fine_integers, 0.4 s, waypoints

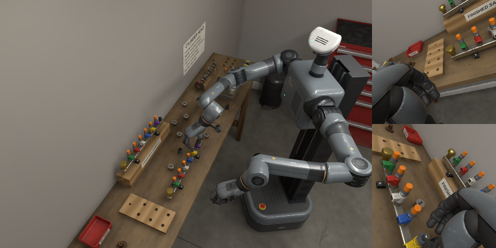R 651 125 122, 1 0 -100, 99 17 1, 21, tips 16 27 123, 25 65 125, 6 65 125, -13 42 58. L 560 464 161, 0 0 -100, -100 7 0, 41, tips 17 -18 124, 26 -75 124, 6 -76 125, -13 -40 67. Base. Camera 770 1045 1194, -6 -71 -71, -100 9 0
65132,12508,12199,20197,23960,129,2139,1637,2708,12338,2517,6532,12477,560,6463,12464,-1349,4237,5782,56044,46401,16123,21452,-22900,-36,4122,1706,-1778,12402,2611,-7509,12420,560,-7591,12473,-1311,-4028,6659,0,0,0

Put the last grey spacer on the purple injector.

62875,4863,14726,21966,22450,118,2868,1639,2460,12335,2576,6893,12477,560,6910,12429,-1335,4069,6605,56007,46373,16151,21435,-22928,-89,4120,1697,-1776,12398,2571,-7427,12414,560,-7574,12403,-1329,-3996,6615,-3,0,-4
